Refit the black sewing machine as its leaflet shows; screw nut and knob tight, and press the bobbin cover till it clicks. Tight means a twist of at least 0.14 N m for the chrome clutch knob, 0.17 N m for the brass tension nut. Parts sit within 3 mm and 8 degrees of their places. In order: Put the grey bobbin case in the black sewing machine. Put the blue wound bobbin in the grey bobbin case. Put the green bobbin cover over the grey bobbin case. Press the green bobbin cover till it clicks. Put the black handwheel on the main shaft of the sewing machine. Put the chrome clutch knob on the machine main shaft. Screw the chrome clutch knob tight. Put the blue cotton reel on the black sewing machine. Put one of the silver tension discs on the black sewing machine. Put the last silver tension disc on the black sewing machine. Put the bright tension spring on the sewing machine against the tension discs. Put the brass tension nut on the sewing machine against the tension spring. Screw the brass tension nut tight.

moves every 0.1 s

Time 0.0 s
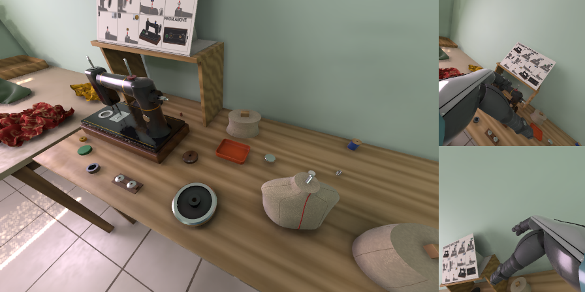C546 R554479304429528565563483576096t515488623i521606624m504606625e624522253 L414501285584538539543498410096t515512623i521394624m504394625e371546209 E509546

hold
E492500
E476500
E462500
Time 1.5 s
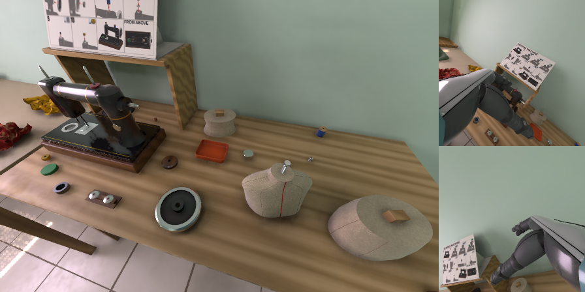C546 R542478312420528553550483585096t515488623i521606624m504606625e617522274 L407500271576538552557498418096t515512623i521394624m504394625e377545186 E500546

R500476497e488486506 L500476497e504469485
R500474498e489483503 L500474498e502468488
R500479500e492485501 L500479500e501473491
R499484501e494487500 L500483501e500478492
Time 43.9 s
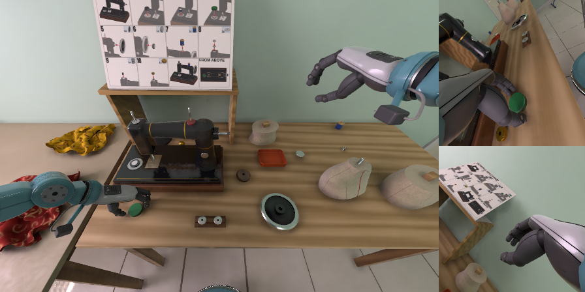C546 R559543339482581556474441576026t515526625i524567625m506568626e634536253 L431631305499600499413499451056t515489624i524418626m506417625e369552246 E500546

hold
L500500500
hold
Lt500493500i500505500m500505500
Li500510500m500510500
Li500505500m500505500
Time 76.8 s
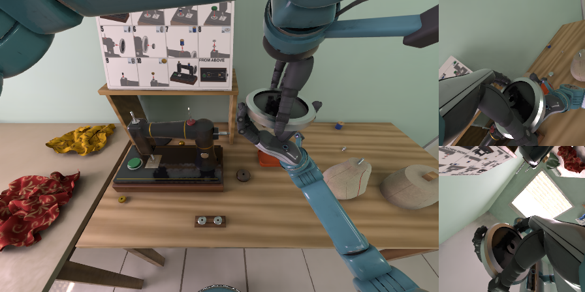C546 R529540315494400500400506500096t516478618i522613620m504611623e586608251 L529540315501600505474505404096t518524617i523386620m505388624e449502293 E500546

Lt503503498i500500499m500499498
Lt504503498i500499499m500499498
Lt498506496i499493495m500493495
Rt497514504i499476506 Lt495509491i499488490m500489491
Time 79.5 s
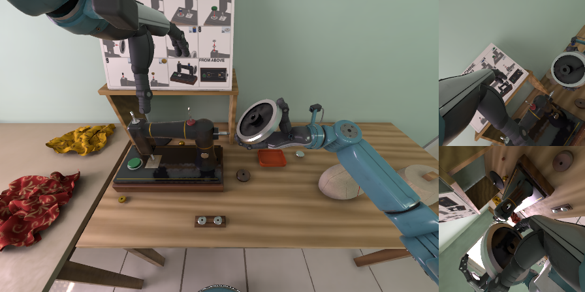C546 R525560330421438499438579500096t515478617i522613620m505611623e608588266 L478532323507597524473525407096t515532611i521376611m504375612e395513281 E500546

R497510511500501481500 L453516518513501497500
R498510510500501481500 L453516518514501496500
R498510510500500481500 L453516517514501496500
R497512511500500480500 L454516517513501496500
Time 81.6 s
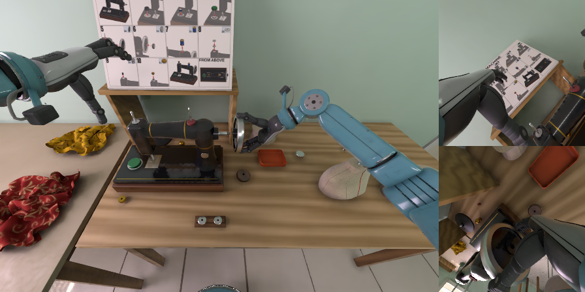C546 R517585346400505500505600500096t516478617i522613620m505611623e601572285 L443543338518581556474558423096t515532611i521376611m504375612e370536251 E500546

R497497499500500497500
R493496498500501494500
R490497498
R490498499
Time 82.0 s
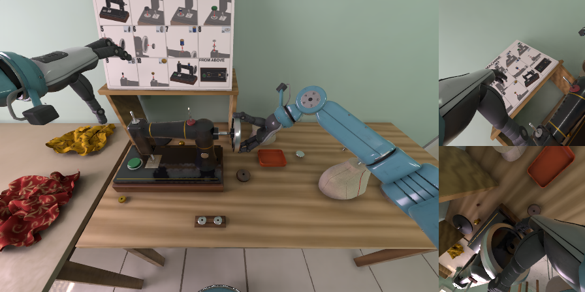C546 R514584346401511501511599500096t516478617i522613620m505611623e599570287 L443543338518581556474558423096t515532611i521376611m504375612e370536251 E500546

R493499500
R495499500
R495499500
R495498500
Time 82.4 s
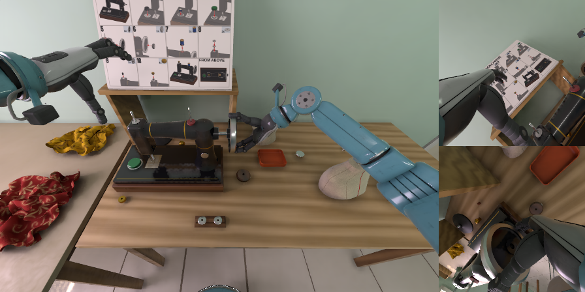C546 R512585346401511501511599500096t516478617i522613620m505611623e598570287 L443543338518581556474558423096t515532611i521376611m504375612e370536251 E500546

hold
hold
hold
R496499500
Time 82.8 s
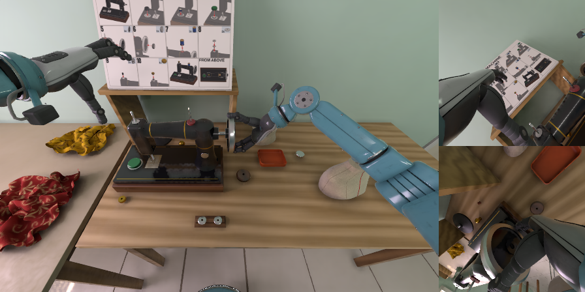C546 R511585346401511501511599500096t516478617i522613620m504611623e597570288 L443543338518581556474558423096t515532611i521376611m504375612e370536251 E500546

R492499500
R489499499
R490498499
R492498500
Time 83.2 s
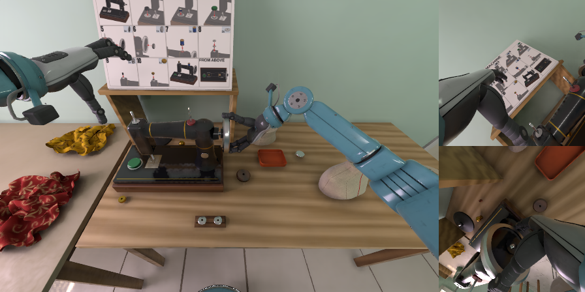C546 R507585346401511501511599500096t516478617i522613620m504611623e595571289 L443543338518581556474558423096t515532611i521376611m504375612e370536251 E500546

R495499500
R496499500
R497499500
R498499500
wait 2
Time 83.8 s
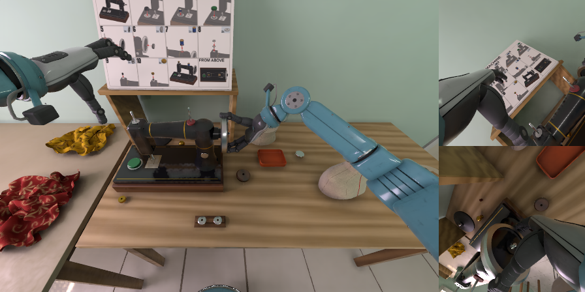C546 R505585346401511501511599500096t516477617i521613620m504611623e594571290 L443543338518581556474558423096t515532611i521376611m504375612e370536251 E500546

Rt500507504i500487505m500492502
Rt499500500i500500501m500500501
Rt498500499i500501499m500501499
R497499499t500500499i500500499m500501499
Rt500498499i500500499m500500499
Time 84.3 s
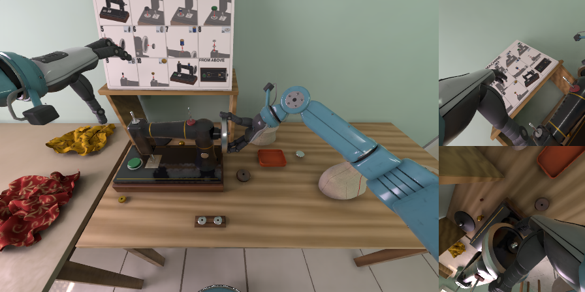C546 R505584346401511501511599500096t515476616i522617618m504615622e594571290 L443543338518581556474558423096t515532611i521376611m504375612e370536251 E500546

R499500499t500497498i500500499m500501498
R499500499500499499500t499492494i500506494m500506493
Rt498490490i499510491m500512489
Rt499492491i499510492m500512489
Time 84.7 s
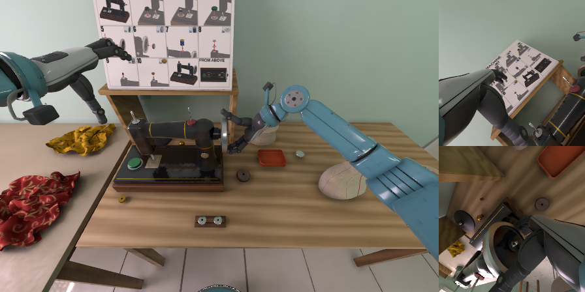C546 R505584346401511500511599501096t514467610i521623612m504621615e593570290 L443543338518581556474558423096t515532611i521376611m504375612e370536251 E500546

Rt501497494i500504497m500506495
Ri500499501m500501500
hold
Rt502501500
Rt502501501
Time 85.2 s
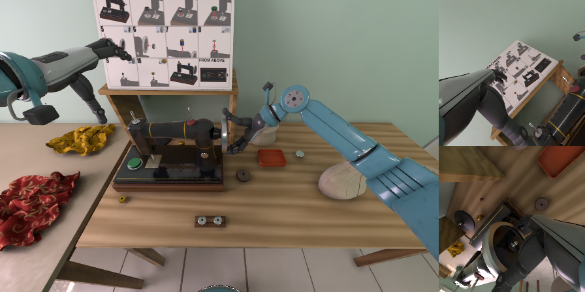C546 R505584346401511500511599500096t514464605i521626610m504627611e593570290 L443543338518581556474558423096t515532611i521376611m504375612e370536251 E500546

Rt503502501
hold
hold
R515502500t501502501
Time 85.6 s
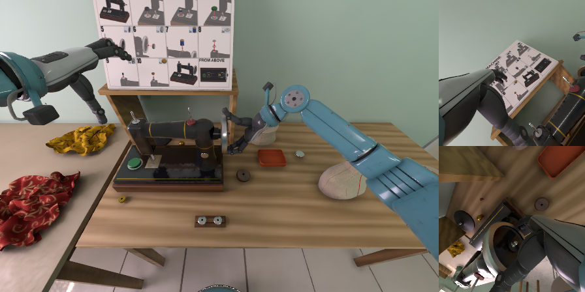C546 R505584346401511500511599501096t516464606i521626610m504627611e593570290 L443543338518581556474558423096t515532611i521376611m504375612e370536251 E500546

R529502500t501502502
R536500500t500501502
R532499500t499501503
R520500500
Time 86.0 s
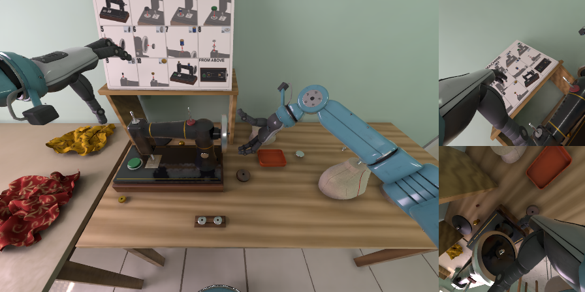C546 R516584346401511500511599500096t516467608i521625610m504627611e601570286 L443543338518581556474558423096t515532611i521376611m504375612e370536251 E500546

hold
hold
hold
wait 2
R500500501
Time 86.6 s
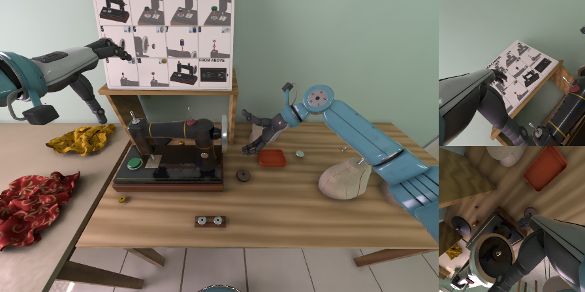C546 R519584346401511500511599500096t515467610i521625610m504627611e602570285 L443543338518581556474558423096t515532611i521376611m504375612e370536251 E500546

R500501501
hold
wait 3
Rt500502502i501498503m500499502
Rt501508506i502492508m501494505
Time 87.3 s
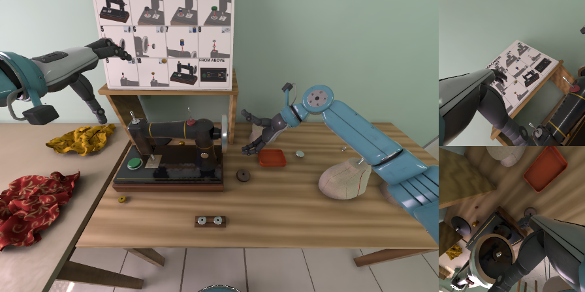C546 R519585346401511500511599500096t515468611i521625611m504627612e602570285 L443543338518581556474558423096t515532611i521376611m504375612e370536251 E500546

Rt502514510i502488510m502487510
Rt498517510i502480511m502484511
Rt500513507i501487507m501485509
hold
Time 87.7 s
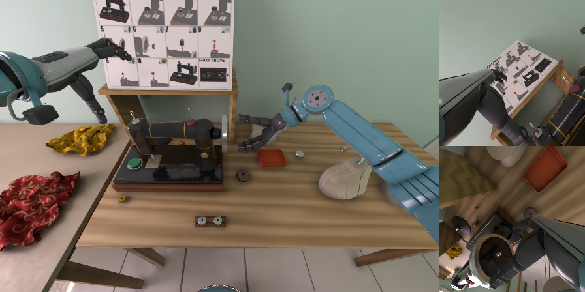C546 R519585346401511500511599500096t515484622i524607623m506611624e602570285 L443543338518581556474558423096t515532611i521376611m504375612e370536251 E500546

hold
Rt500501500m500499500
R501500500501500500500t499503501i500494501m500497500
R509502503504495496500t499508502i500488502m500492500e503492502
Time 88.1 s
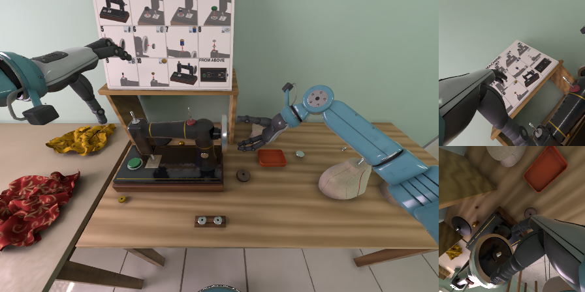C546 R519585346401511500511599501096t515488623i524605625m506606625e602570285 L443543338518581556474558423096t515532611i521376611m504375612e370536251 E500546

R519504507508491492500t500513502i500486501m500488500
R524505509510488489500t500514501i500488500m500489500
R524506508511488489500t500510500i500490500m500489500
R523505508511488489500t500508499i500489500m500488500
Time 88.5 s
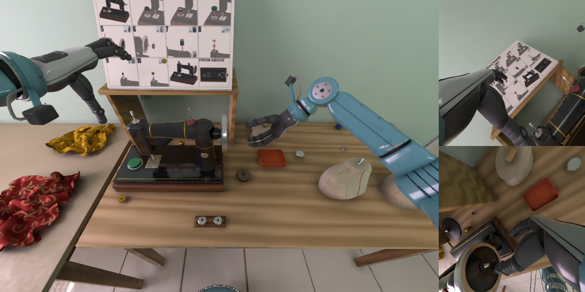C546 R528587349404525487523596516072t515503625i524588626m506592625e603565287 L443543338518581556474558423096t515532611i521376611m504375612e370536251 E500546

R523505508511488489500t500509500i500491500m500488500
R522505508511488489500t500510500i500496500m500495500
R522506508511488489500t500504500i500498500m500495500
R523505508511488489500t500503500
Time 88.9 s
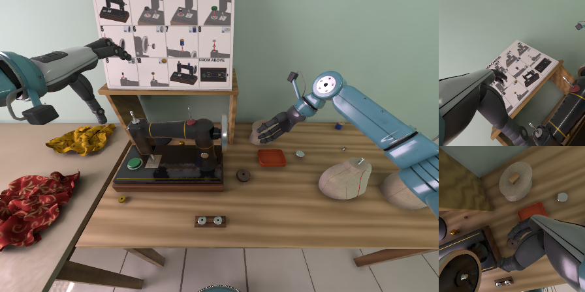C546 R539590352414545475534586539052t515513625i524580626m506581626e603561288 L443543338518581556474558423096t515532611i521376611m504375612e370536251 E500546

R523505508511489489500t500500499i500498500m500498500
R522506507510489489500t500508499i500495499m500496499
R522506507510488489500t500501500i500499500m500499500
R522505507511488489500i500501500
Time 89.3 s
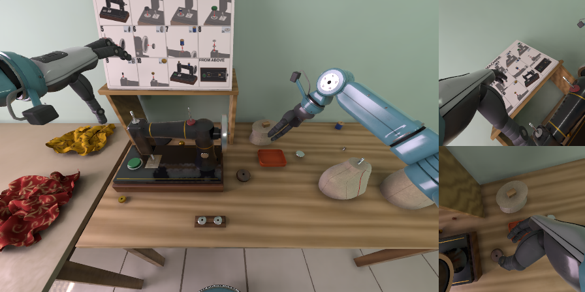C546 R548593355425560470538575555045t515517624i524576625m506577625e604559288 L443543338518581556474558423096t515532611i521376611m504375612e370536251 E500546

R522505507511488489500
R522505507511488489500t500499500
R522506507511489489500
R522506507511489489500
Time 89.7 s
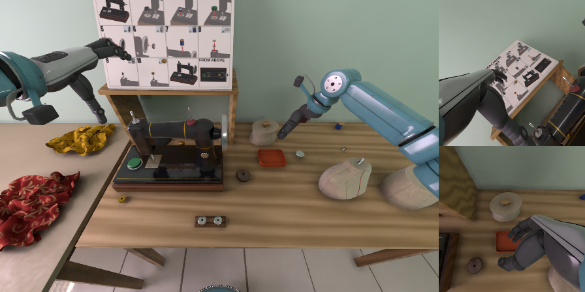C546 R559596358444577470537556574048t515515624i524579625m506578626e606557287 L443543338518581556474558423096t515532611i521376611m504375612e370536251 E500546

R522506506511488489500
R522506506511488489500
R521506506510488489500e509496493
R522506506510488489500
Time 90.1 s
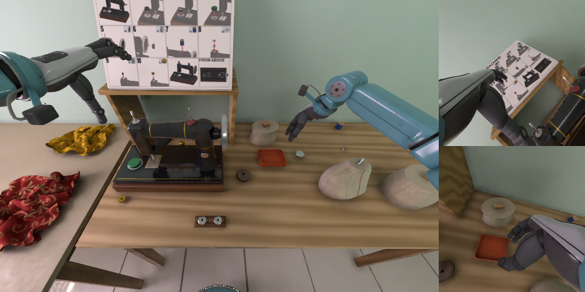C546 R569599361462589474530538587048t515515624i524579625m506578626e609556285 L443543338518581556474559423096t515532611i521376611m504375612e370536251 E500546

R522506506511488489500
R522507506511489489500
R521507505511489489500
R521507505511488489500
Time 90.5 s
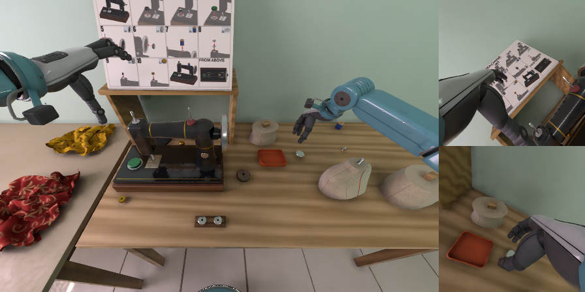C546 R579602363481597484519519596048t515515624i524579625m506578626e613556281 L443543338518581556474558423096t515532611i521376611m504375612e370536251 E500546

R520507505510488489500
R518508504510488490500
R516510504510489490500
R516517504509491492500
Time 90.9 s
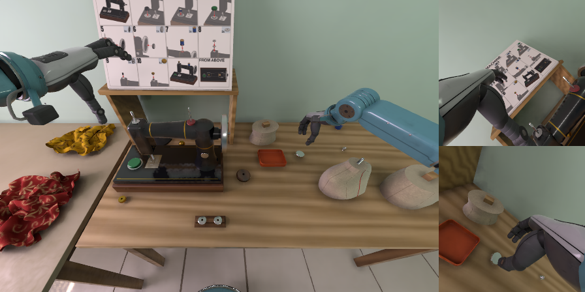C546 R587606366497600497504503600048t515515624i524579625m506578626e617558277 L443543338518581556474559423096t515532611i521376611m504375612e370536251 E500546

R516525504506494495500
R511532502503497497500
R505533501
R500522500
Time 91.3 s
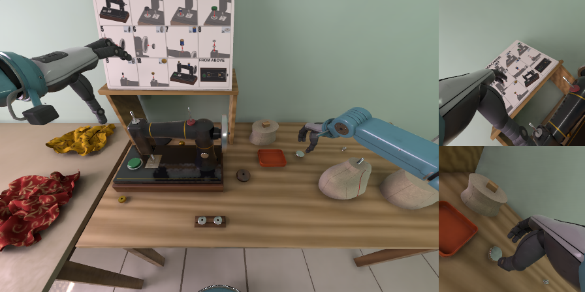C546 R591618367501600501500499600048t515515624i524579625m506578626e618562275 L443543338518581556474558423096t515532611i521376611m504375612e370536251 E500546

R500508500
hold
R500500500
hold
R500506500
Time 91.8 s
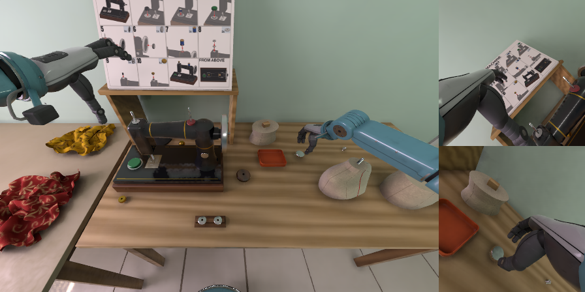C546 R591620367501600501500499600048t515515624i524579625m506578626e617563275 L443543338518581556474558423096t515532611i521376611m504375612e370536251 E500546

R500515499
R500520498e498504500
R500519499
R500516499
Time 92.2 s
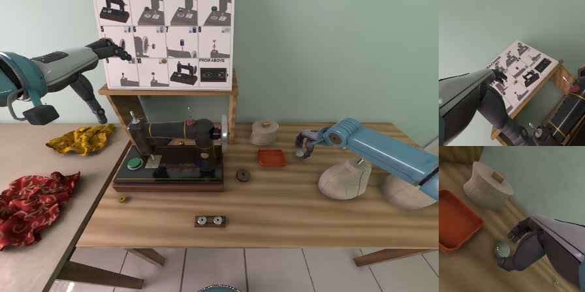C546 R591627366501600501500499600048t515515624i524579625m506578626e616565275 L443543338518581556474559423096t515532611i521376611m504375612e370536251 E500546

R500517499
R500513500
hold
hold
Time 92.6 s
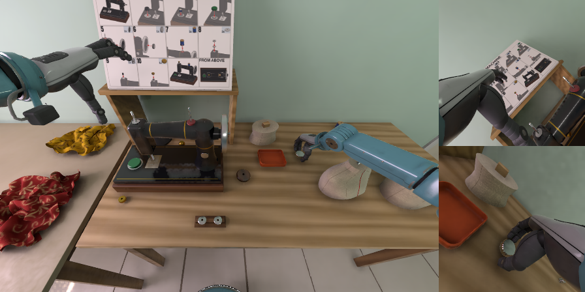C546 R591632366501600501500499600048t515515624i524579625m506578626e615567275 L443543338518581556474558423096t515532611i521376611m504375612e370536251 E500546

hold
Rt500506500i500494500m500494500
Rt500511500i500489500m500489500
Rt500505499i500498499m500498499
Rt500501500i500499500m500499500
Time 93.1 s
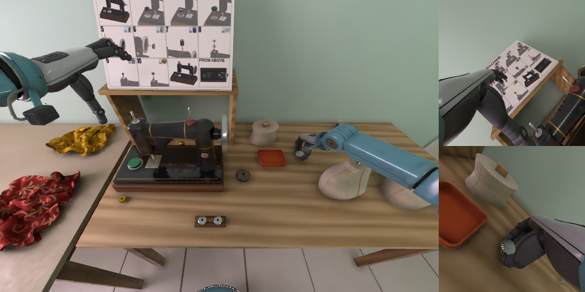C546 R591632366501600501500499600035t515522624i524572625m506572625e615567275 L443543338518581556474558423096t515532611i521376611m504375612e370536251 E500546

Rt500499500i500499500m500499500
Rt500508499i500494500m500493499
Rt501516496i499491498m500491497
Rt500501500i500499500m500499500
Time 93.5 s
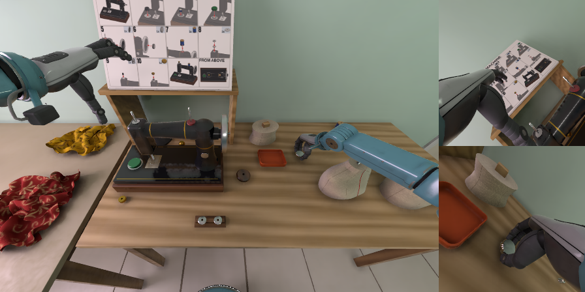C546 R591632366501600501500499600031t515524624i524570625m506569625e615567275 L443543338518581556474558423096t515532611i521376611m504375612e370536251 E500546

R500500500t501507499i500497499m500497499
Rt501514497i499493498m500493498
Rt502519495i499491498m500491497
hold
Rt501519495i499490498m500491497
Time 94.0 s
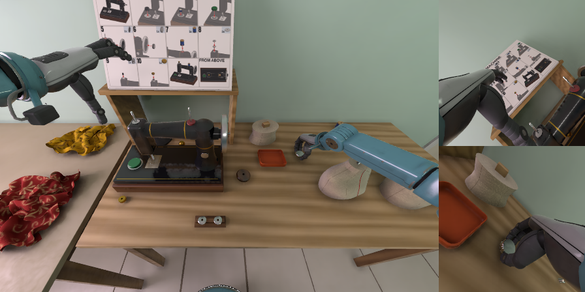C546 R591632366501600501500499600030t516524624i524570625m506569625e615567275 L443543338518581556474558423096t515532611i521376611m504375612e370536251 E500546

hold
hold
R500486500
R499473499500500501500
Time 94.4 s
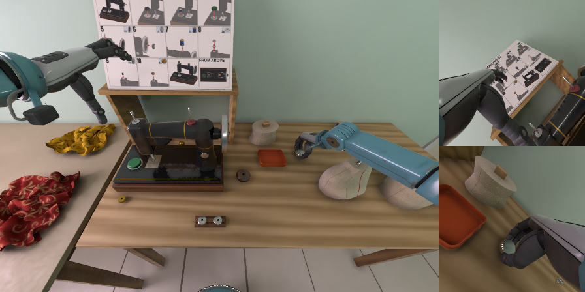C546 R591628366501600501500499600030t515524624i524569625m506569625e616567275 L443544338518581556474558423096t515532611i521376611m504375612e370536251 E500546

R495466498500500504500
R490469495499500508500
R486472493498501513500
R482475490498502517500t502518496i498491498
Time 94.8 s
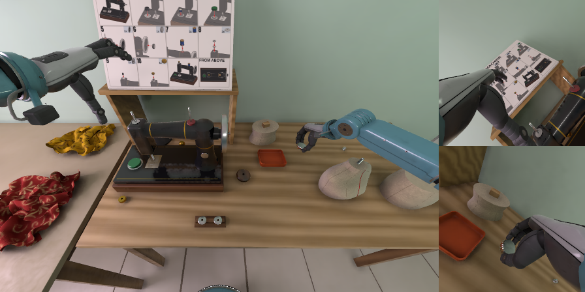C546 R587617364490599500501500600030t515524624i524569625m506569625e619562273 L443543338518581556474558423096t515532611i521376611m504375612e370536251 E500546

R479477489498502518500
R478478488498501519500
R478478489498501519500
R478478489498502519500t502517496
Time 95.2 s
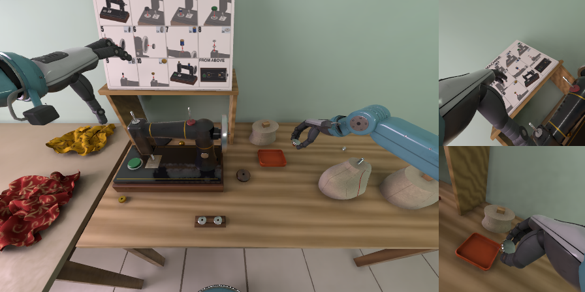C546 R576606359461592498503504600030t515524624i524569625m506569625e622561269 L443544338518581556474558423096t515532611i521376611m504375612e370536251 E500546

R478478488498502520500t502516496i499491498m500492498e507496491
R478478488499501520500i499492498
R478479489499501519500t502515496
R478480489498502519500
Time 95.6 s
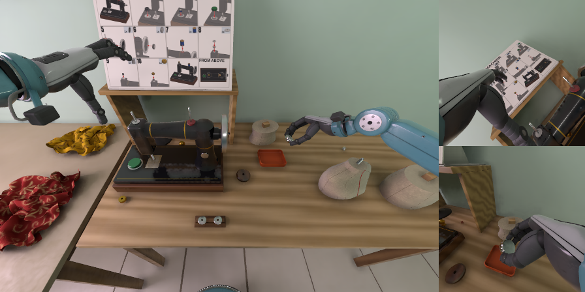C546 R566597354437578497504507600030t515524624i524569625m506569625e625561265 L443544338518581556474558423096t515532611i521376611m504375612e370536251 E500546

R478479489498502519500m500493497
R477479488498501519500t501514497
R477479488498501520500
R477480488499502520500t501516496
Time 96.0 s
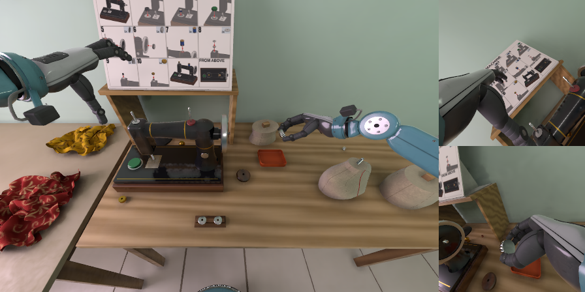C546 R556588350420560497504510599030t516524624i524569625m506568625e626562262 L443544338518581556474558423096t515532611i521376611m504375612e370536251 E500546

R477480488499502519500
R477480488498501519500t502517496m500492498
R477480489498501519500
R476481489498501519500i498492498
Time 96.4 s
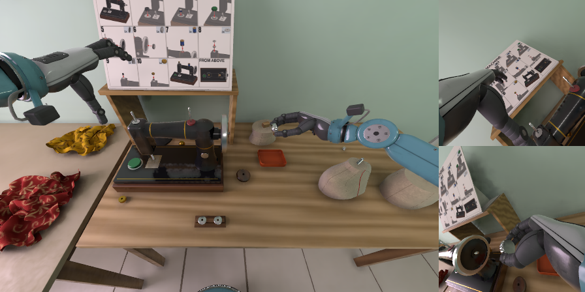C546 R545578344405532498503514599030t515524624i524569625m506569625e627564259 L443544338518581556474558423096t515532611i521376611m504375612e370536251 E500546

R477484490499501519500
R479488492499501519500
R481492494500501518500
R484496496502501516500
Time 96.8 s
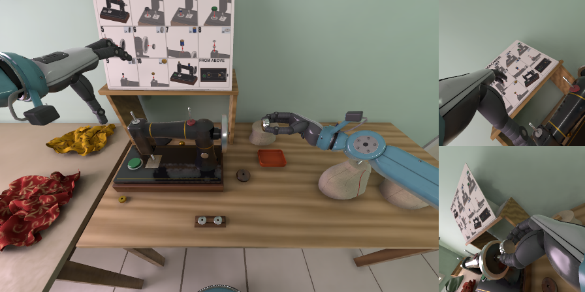C546 R536572341400507499500515599030t515524624i523569625m506568625e625570258 L443544338518581556474558423096t515532611i521376611m504375612e370536251 E500546

R488498498509501510500
R491500499515500504500
R493501500519500500500t501516496i499492498m500493497
R494502500519500500500e474536494
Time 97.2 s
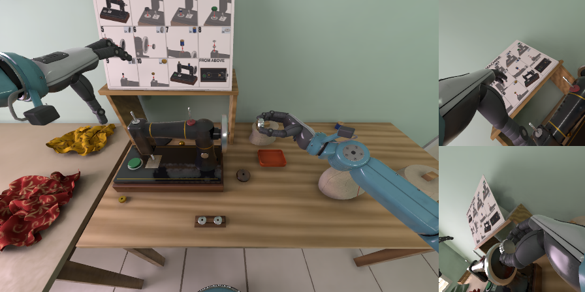C546 R533572341400501500500493600030t515524624i523569625m506568625e617584255 L443544338518581556474558423096t515532611i521376611m504375612e370536251 E500546

R495502501519500500500e470535495
R495503501519500500500e466534496
R495504502519500500500e464531497
R495505502519500500500t502517496i499491498m500492498e463526499
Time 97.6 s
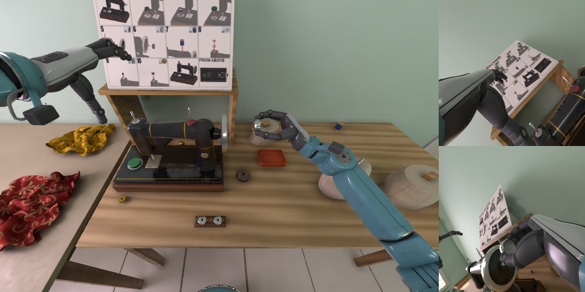C546 R531573342400501500500466594030t515524624i523569625m506568625e604598253 L443543338518581556474558423096t515532611i521376611m504375612e370536251 E500546

R496506502520500500500e463521501
R496507502520500500500e465517504
R496507503519500500500
R496507504519500500500
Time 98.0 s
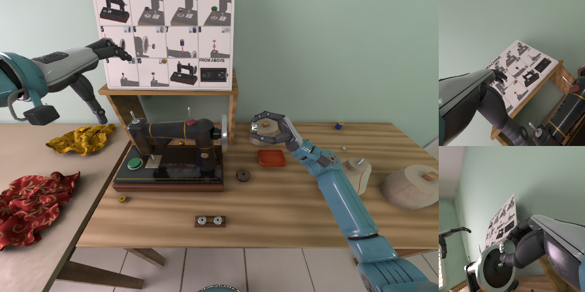C546 R529576343400501501500442581030t515524624i524569625m506568625e589606255 L443544338518581556474558423096t515532611i521376611m504375612e370536251 E500546

R496507504519500500500
R497507503519500500500t502516496i499492498
R497507503519500500500
R496506503519500500500
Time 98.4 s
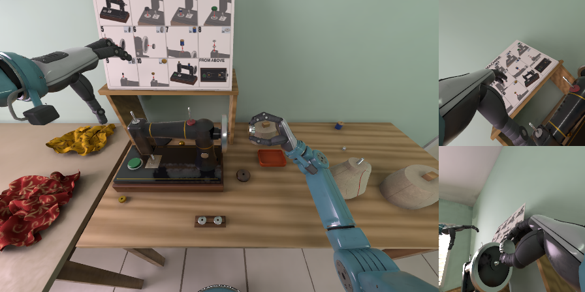C546 R528579344400500501500421562030t515524624i524569625m506568625e579607260 L443544338518581556474558423096t515532611i521376611m504375612e370536251 E500546

R496506503519500499500
R496505503519500499500
R496505502519499500500
R496505502519499500500
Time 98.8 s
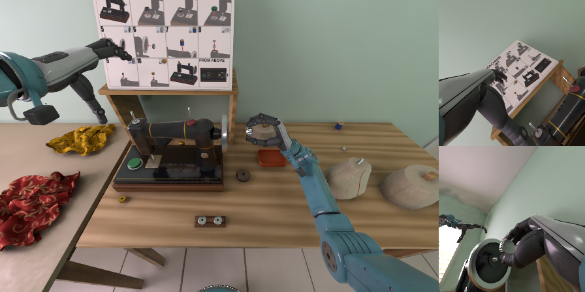C546 R526581345400500500500409541030t516524624i524569625m506568625e573604268 L443544338518581556474558423096t515532611i521376611m504375612e370536251 E500546

R492507503515500499500
R487508504510500499500
R480506503
R477502502
